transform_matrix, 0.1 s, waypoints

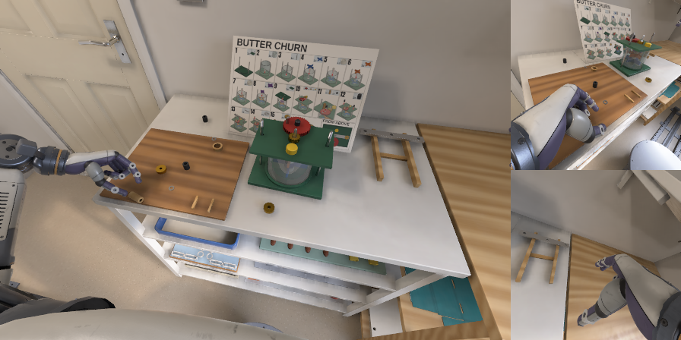R 529 -412 232, 0 0 -100, 89 -46 0, 96, tips 15 -13 123, 24 106 124, 6 106 125, -10 40 66, -21 39 60. L 385 398 65, -21 -66 -72, -95 31 -1, 17, tips 15 -24 124, 15 -69 125, 6 -43 75, -10 -40 66, -22 -39 59. Base. Head 12 51. Camera 125 16 531, 62 13 -77, 21 -98 0
right matrix: 0.456 0.890 0.004 0.529 0.890 -0.456 -0.001 -0.412 0.001 0.004 -1.000 0.232; gripper: 0.096; thumb: 0.015 -0.013 0.123; index: 0.024 0.106 0.124; middle: 0.006 0.106 0.125; ring: -0.010 0.040 0.066; little: -0.021 0.039 0.060
left matrix: -0.229 -0.950 -0.212 0.385 -0.685 0.312 -0.659 0.398 0.692 -0.005 -0.722 0.065; gripper: 0.017; thumb: 0.015 -0.024 0.124; index: 0.015 -0.069 0.125; middle: 0.006 -0.043 0.075; ring: -0.010 -0.040 0.066; little: -0.022 -0.039 0.059
base: 0.000 0.000 0.000
head: 0.208 0.882

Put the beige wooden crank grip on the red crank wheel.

right matrix: 0.457 0.890 0.005 0.530 0.890 -0.457 0.003 -0.412 0.005 0.003 -1.000 0.232; thumb: 0.015 -0.012 0.123; index: 0.024 0.105 0.124; ring: -0.010 0.040 0.065; little: -0.021 0.039 0.059
left matrix: -0.219 -0.951 -0.218 0.380 -0.677 0.309 -0.668 0.407 0.703 0.001 -0.711 0.052; gripper: 0.016; little: -0.021 -0.039 0.059
head: 0.205 0.882
